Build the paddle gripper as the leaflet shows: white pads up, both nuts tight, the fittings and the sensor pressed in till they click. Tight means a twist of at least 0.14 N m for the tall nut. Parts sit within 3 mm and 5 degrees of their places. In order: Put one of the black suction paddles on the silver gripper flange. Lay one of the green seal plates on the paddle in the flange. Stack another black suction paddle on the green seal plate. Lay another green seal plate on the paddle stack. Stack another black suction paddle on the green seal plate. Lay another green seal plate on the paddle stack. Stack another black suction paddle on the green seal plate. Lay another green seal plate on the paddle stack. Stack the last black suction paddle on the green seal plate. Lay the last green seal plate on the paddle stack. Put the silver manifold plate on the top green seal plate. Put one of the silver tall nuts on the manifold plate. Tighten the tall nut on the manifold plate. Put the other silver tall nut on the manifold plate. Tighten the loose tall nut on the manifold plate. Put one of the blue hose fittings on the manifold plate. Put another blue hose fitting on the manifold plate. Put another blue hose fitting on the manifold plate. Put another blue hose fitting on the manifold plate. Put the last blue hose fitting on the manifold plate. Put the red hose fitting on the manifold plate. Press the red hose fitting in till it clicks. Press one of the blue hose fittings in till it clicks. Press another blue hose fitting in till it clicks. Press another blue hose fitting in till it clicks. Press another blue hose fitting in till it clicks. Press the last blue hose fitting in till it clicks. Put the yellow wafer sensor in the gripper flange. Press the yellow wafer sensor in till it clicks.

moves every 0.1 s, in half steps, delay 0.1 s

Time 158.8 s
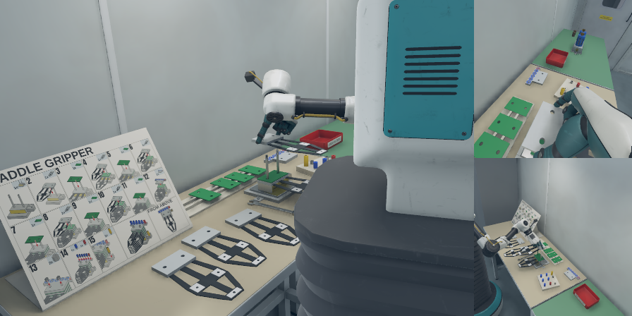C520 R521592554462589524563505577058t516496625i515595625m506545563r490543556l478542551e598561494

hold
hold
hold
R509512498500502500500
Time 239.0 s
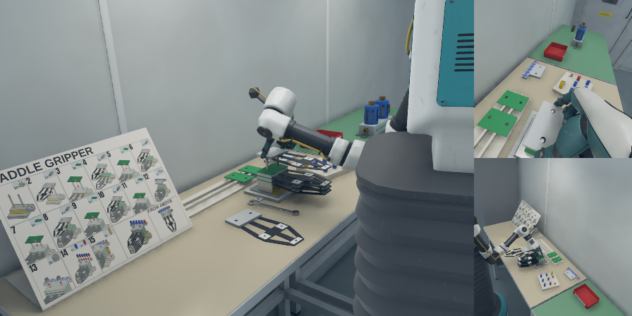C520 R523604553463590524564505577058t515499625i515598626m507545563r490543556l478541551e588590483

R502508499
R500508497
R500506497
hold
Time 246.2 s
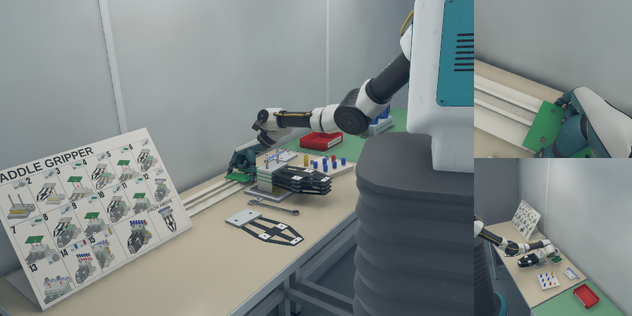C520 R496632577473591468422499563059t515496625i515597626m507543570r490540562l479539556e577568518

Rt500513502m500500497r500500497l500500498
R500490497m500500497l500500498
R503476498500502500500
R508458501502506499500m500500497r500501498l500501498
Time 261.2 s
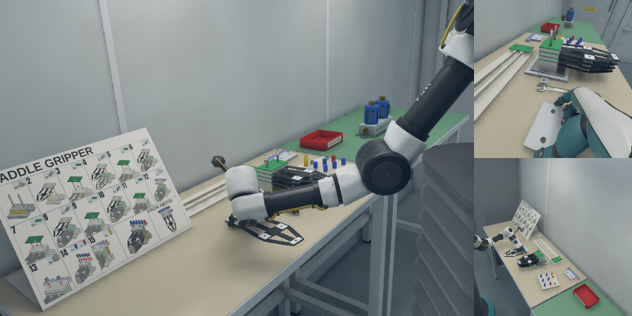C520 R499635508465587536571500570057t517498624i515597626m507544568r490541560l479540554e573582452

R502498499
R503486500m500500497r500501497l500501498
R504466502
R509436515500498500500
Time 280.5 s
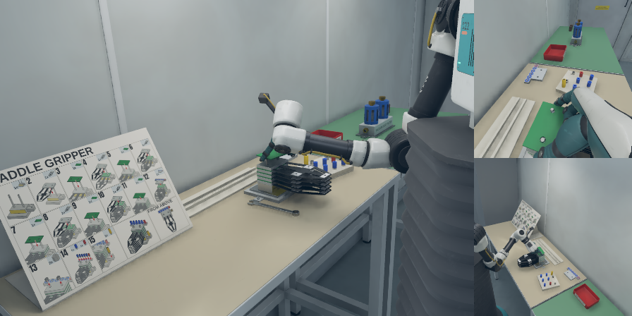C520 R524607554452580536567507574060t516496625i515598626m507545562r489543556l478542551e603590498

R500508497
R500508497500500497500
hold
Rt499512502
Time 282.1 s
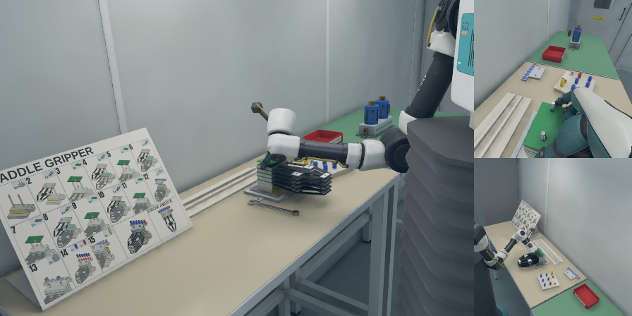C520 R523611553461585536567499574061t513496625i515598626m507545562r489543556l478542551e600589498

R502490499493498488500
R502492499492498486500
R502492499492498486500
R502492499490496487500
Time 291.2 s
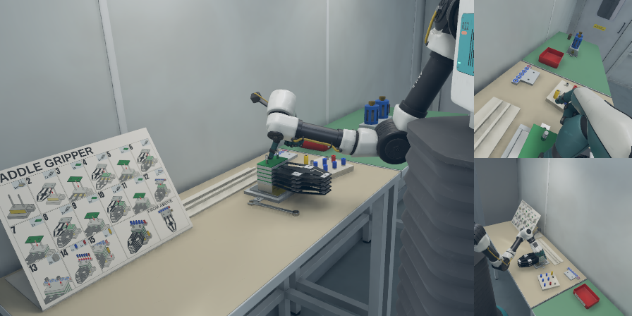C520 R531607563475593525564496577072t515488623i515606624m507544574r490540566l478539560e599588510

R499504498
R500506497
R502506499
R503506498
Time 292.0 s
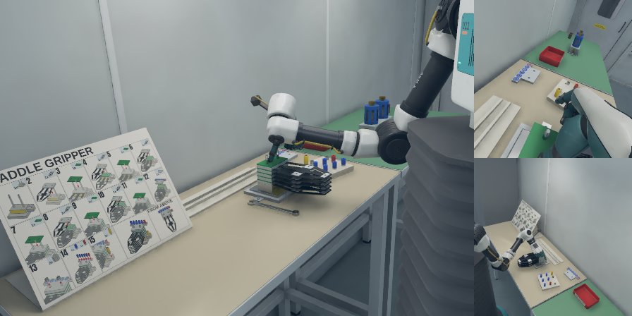C520 R530609563474593525564497577072t515488623i515606624m507544574r490540566l478539560e600588510

hold
R500496497
hold
hold
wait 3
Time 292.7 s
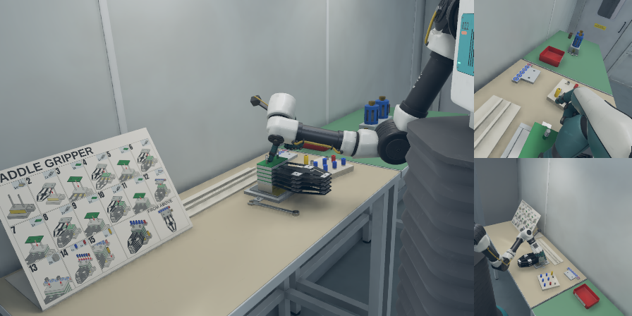C520 R530609563475593525564497577072t515488623i515606624m507544574r490540566l478539560e600588510

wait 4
R502474499t500505502i500499501
R501452502502496499500i500496501
R500432523504480495500t500503501
R501436547505462491500
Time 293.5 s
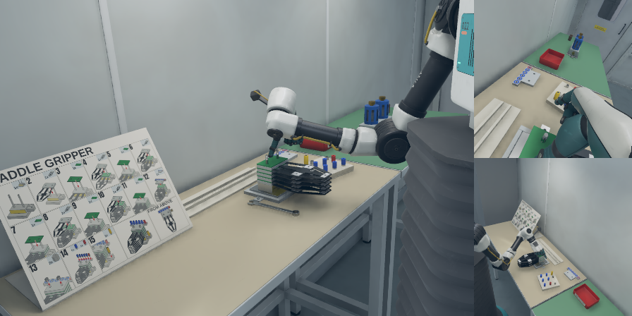C520 R530604563475594525563496578066t515492624i515601625m507544574r490540566l478539560e599587510

R501460577503444485500
R503490596501434479500
R505514608500430474500
R505526608498428474500
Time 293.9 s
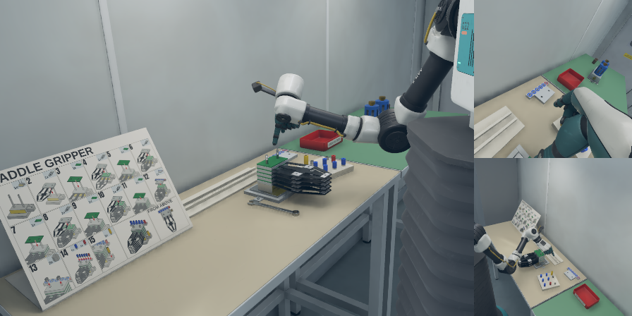C520 R530598579478596517528489595064t515492624i515597626m507544574r490540566l478539560e605585525

R506534606496428475500
R507538608496428475500
R510542608495428476500
R510546608493428480500
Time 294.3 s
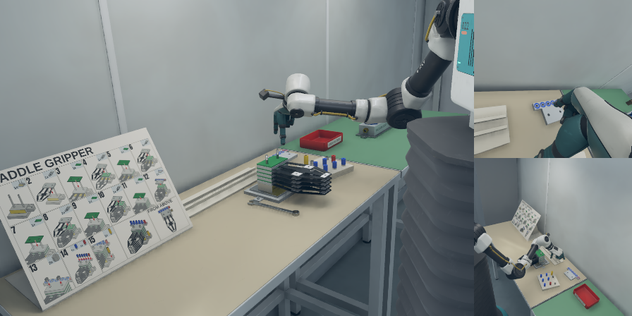C520 R531606600490599507479491597064t515492624i515597626m507544574r490540566l478539560e618575547

R512544601493434485500
R515544592495440491500
R515544579498446494500
R514546567499454498500
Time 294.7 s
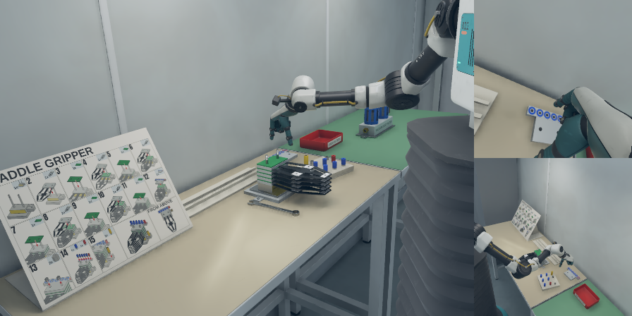C520 R534615619499600500438500579064t515492624i515597626m507544574r490540566l478539560e621564559

R512548551500464500500
R511552537503474500500
R509548518503484500500
R506540508
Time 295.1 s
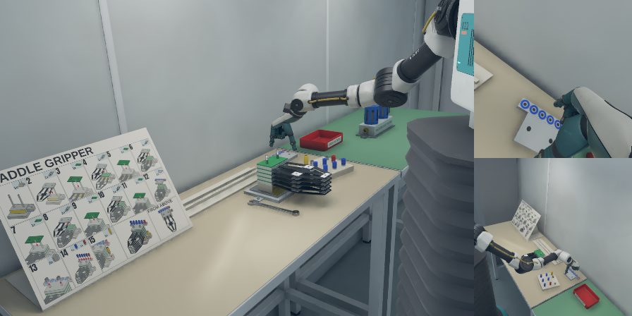C520 R536625629500600500422500562064t515492624i515597626m507544574r490540566l478539560e613561559

R504520502
R502506496
hold
R504496495500498500500
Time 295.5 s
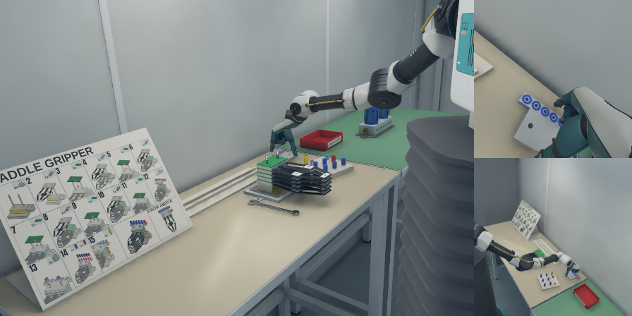C520 R536630630500600500421500561064t515492624i515597626m507544574r490540566l478539560e608562557

hold
hold
hold
R502502496
R501508494502502499500
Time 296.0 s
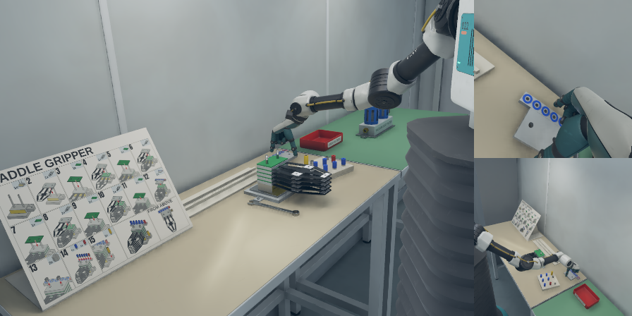C520 R536630630500600500420500560064t515492624i515597626m507544574r490540566l478539560e609562557

R501514494
R501516494
R502512496
R501506494
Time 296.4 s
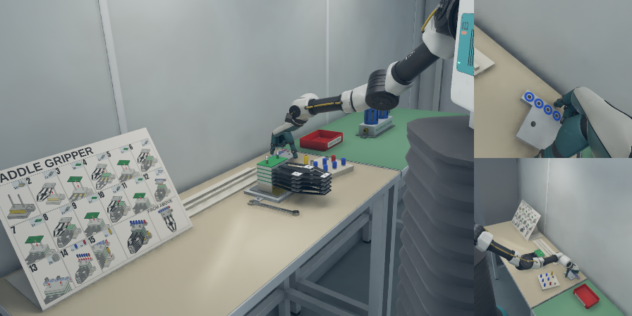C520 R536633630500600500421500561064t515492624i515597626m507544574r490540566l478539560e606562556

hold
hold
hold
hold
hold
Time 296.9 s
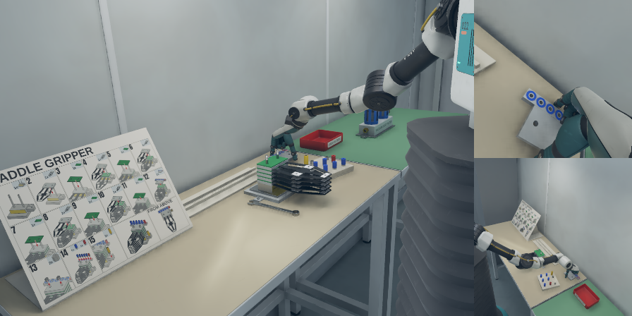C520 R536634630500600501421500561064t515492624i515597626m507544574r490540566l478539560e605563555

R504496495
hold
R504494495
Ri500505499
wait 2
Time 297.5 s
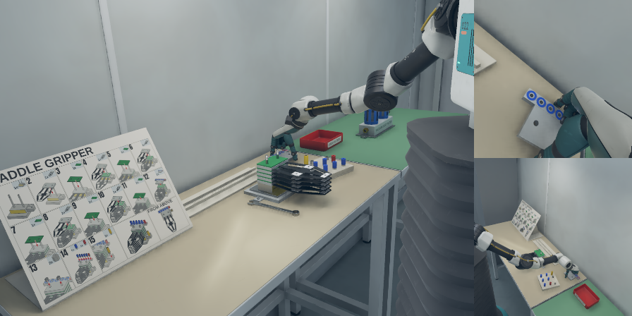C520 R536634630500600501421500561065t515492624i515598626m507544574r490540566l478539560e605563555

Rt500506500i500496500
Ri500494500
Rt500506500i500494500
Rt500505500i500495500
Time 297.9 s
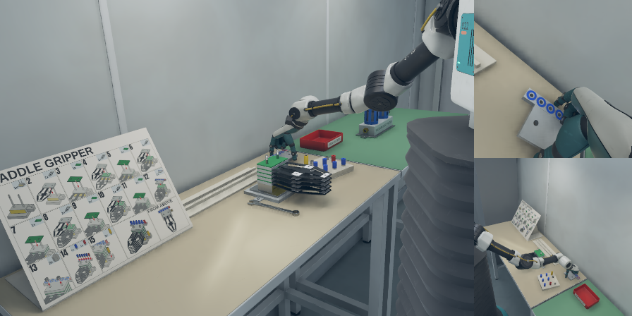C520 R536634630500600500421500561059t515496624i515597625m507544574r490540566l478539560e605563555

Rt500506500i500494500
Rt500506500i500494500
Rt500502500i500498500
Rt500513501i500487501m500500499r500500499l500501499
Rt501526500i501474500m500500497r500500497l501500497
Rt501535497i502465497l501501497
Rm500500497r500500497
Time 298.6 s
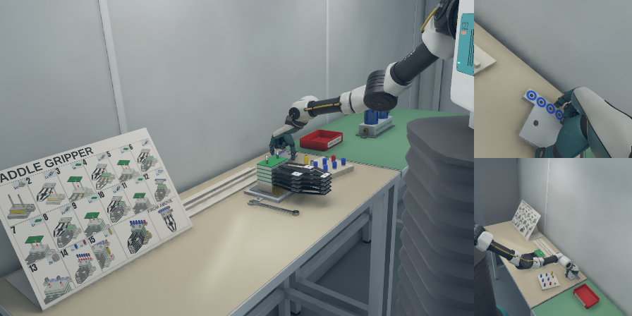C520 R536634630500600500421500561051t515502625i515592625m507544573r490540565l478539559e605563555

Rm500500497r500500497l501501497
Rt502534496m500500497
Rm500500497r500500497l500500498
Rm500500497r500501497l500500498
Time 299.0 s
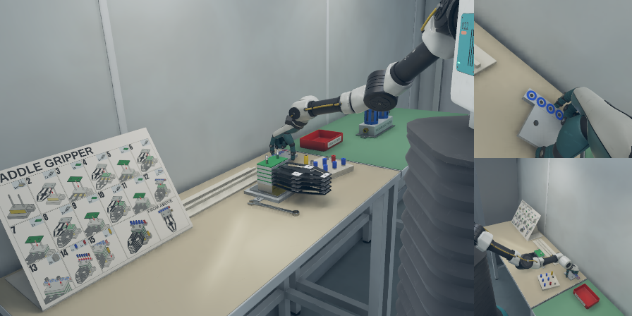C520 R536634630500600500421500561050t515503625i515592625m507544569r490540561l479540555e605563555

R502492496
R501478494m500500497r500501498l500501498
R500460490
R492434473501498502500
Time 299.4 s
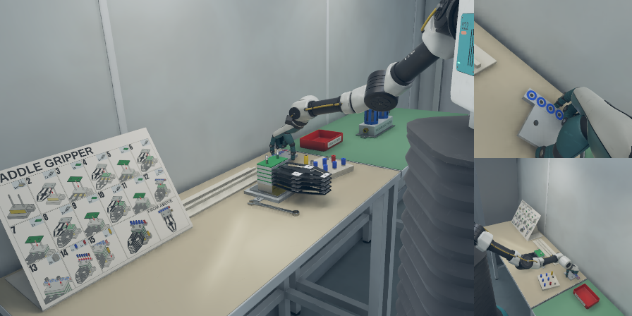C520 R536634630501600500421500561050t515503625i515592625m507544566r490541558l479540553e606563556

R485420451500496503500m500501498r500501499l500501499
R477412424
R472414405
R470420392498502501500t501533496r499501499
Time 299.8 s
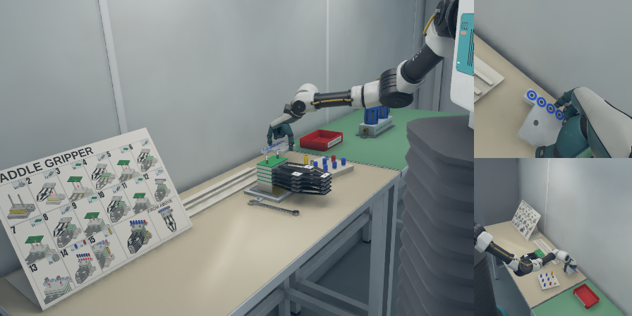C520 R534621622499600501420499560050t515503625i515592625m507545563r490542557l478542552e619562560

R469426385
R471432384498504501500
R473434380498504501500
R473438377498504501500
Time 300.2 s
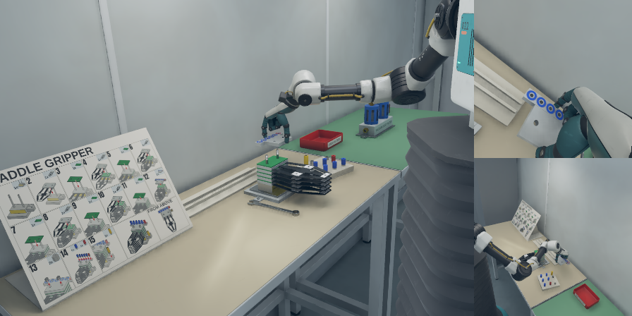C520 R528607601499600501421499561050t515503625i515592625m507545563r490543556l478542551e626561561

R474440374500504503500
R475446373498504504500
R478454373
R481476381498502501500
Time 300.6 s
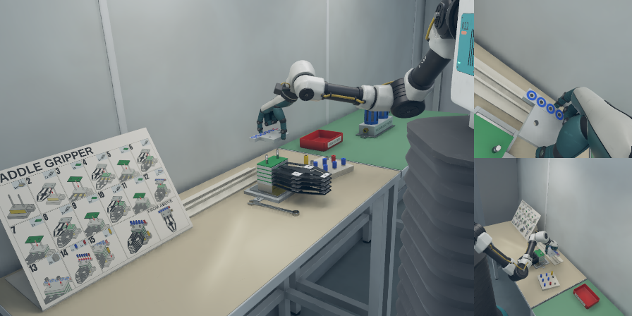C520 R524596577497600500423497563050t515503625i515592625m507545563r490543556l478542551e622571552

R484500397500502503500
R489520430
R495528464
R499520488
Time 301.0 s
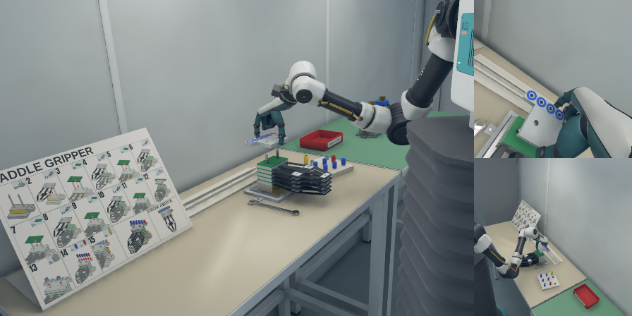C520 R521596557495600500424496565050t515503624i515592625m507545563r490543556l478542551e614584533

R502510496
hold
hold
hold
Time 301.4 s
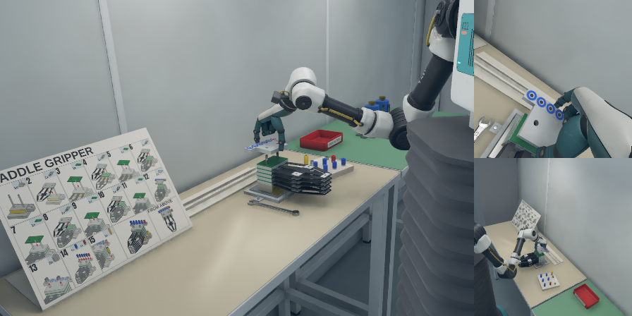C520 R520599556495600500424496565050t515503624i515592625m507545563r490543556l478542551e614585530

R500494497
hold
R500496500
R498496501
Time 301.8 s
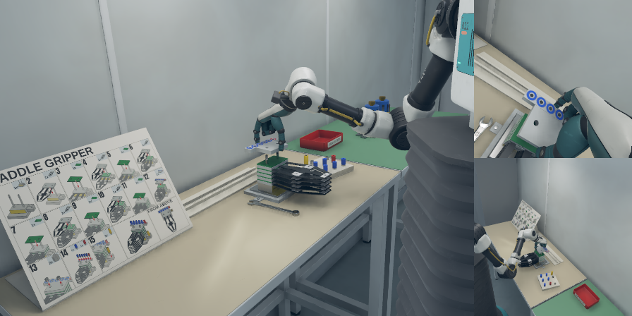C520 R520599556495600500424496565050t515503624i515592625m507545563r490543556l478542551e614585530

hold
hold
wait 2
R501498494499500498500
R501500494
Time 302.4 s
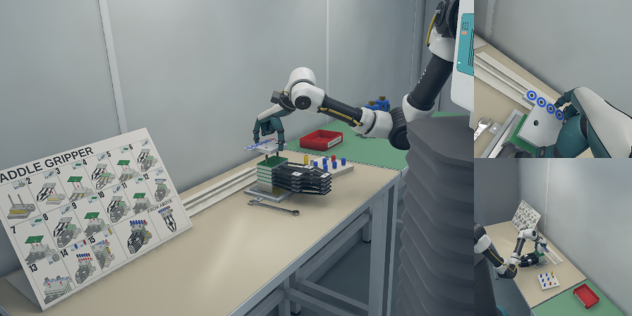C520 R520599557495600500424496565050t515503624i515592625m507545563r490543556l478542551e614585530

R499504496
R500506497
R502508499
R503508498
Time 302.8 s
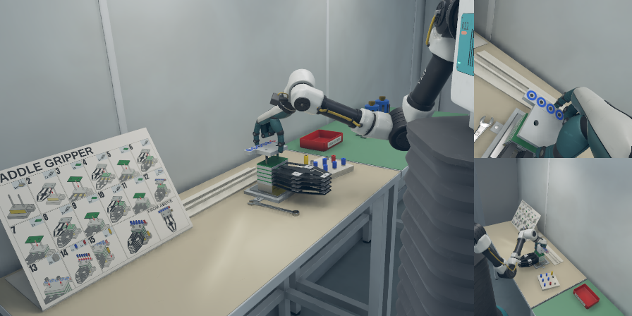C520 R520601556496600499424497565050t515503624i515592625m507545563r490543556l478542551e614585530

R503506498
R503506498
R502506499
R500508497
